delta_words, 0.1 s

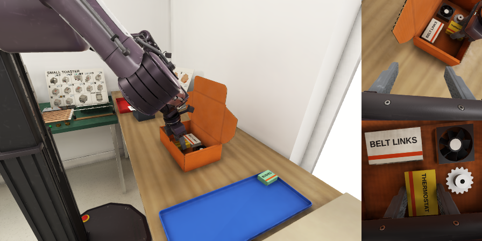R 4 427 659, 26 96 12, 45 -1 -89, 45. L -60 241 869, 43 85 -32, -60 0 -80, 75. Base. Camera 465, 0 43 90, 100 -1 0

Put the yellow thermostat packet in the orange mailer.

R down 16 near 1 tipaway 1 open 11 L near 1 B500500500
